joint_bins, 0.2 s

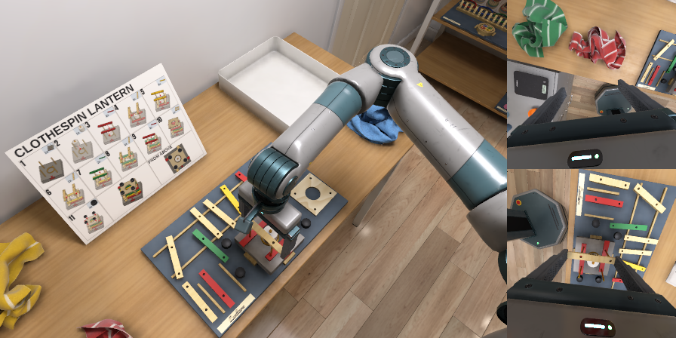R joints 94 48 -94 120 -88 88 4, 521 -226 132, 0 0 -100, 92 -38 0, 114. L joints 111 35 -98 81 -74 97 -135, 677 244 304, 0 0 -100, 0 -100 0, 128. Torso joints 728. Base. Camera 444 99 898, 18 -52 -83, -93 -37 3

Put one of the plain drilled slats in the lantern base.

127 128 127 128 126 127 128 207 128 128 128 128 128 128 128 255 128 128 128 128
